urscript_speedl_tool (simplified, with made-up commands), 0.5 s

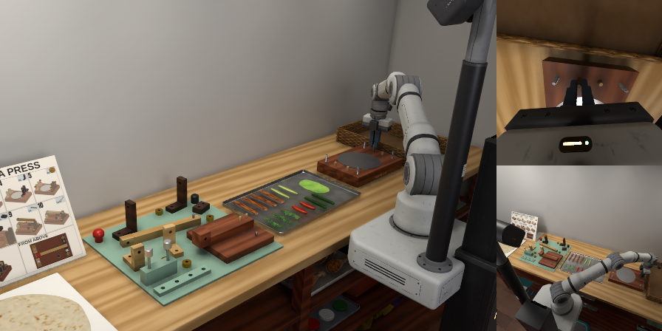R 554 814 2147, 0 100 0, 82 0 -57, 9. Base. Camera 890, 2 40 92, 100 -4 0

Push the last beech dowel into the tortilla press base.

speedl(in_tool([0.000, 0.000, -0.011, -0.01, -0.01, 0.00]), a=5)
rq_move(207)
set_base([0.000, 0.000, 0.000])
